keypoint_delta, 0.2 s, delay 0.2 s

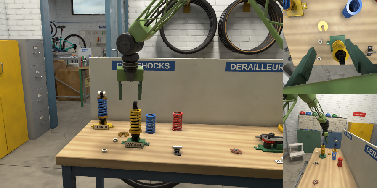R -49 230 980, -2 98 18, 100 1 6, 72. Base. Camera 429, 0 21 98, 100 0 0

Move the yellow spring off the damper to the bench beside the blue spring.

R521511461499499505498498514 B500500500
